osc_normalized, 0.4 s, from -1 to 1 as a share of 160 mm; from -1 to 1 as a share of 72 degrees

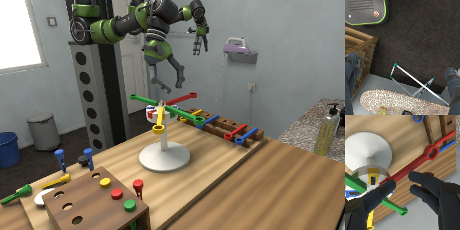R 407 -309 248, 42 -2 -91, 71 63 32, 19, tips 0 -19 146, 12 17 147, -12 18 146. L 328 383 260, 0 0 -100, 17 99 0, 126, tips 0 75 145, 12 -74 147, -12 -74 147. Base. Camera 655 -944 449, -34 85 -41, 93 36 -3

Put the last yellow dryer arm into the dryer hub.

[-0.025, 0.682, -0.160, 0.327, 0.008, -0.337, 0.69, 0.000, 0.000, 0.000, 0.000, 0.000, 0.000, 0.000, 0.000, 0.000, 0.002, -0.002, 0.000, 0.000, 0.000, 0.000, -1.00, 0.000, 0.000, 0.000, 0.000, 0.000, 0.000, 0.000, 0.000, 0.000, 0.000, 0.000, 0.000]
